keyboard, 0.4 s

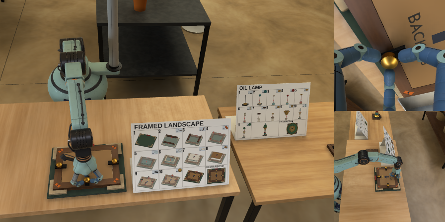R -236 1176 845, 0 100 0, 69 0 72, 29, tips 0 -23 133, 20 11 132, -20 11 132. Base. Camera 1221, 5 67 74, 100 -8 0

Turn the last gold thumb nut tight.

> q37 x10 thumb 0 6 1 index -4 -2 1 middle 4 -2 1
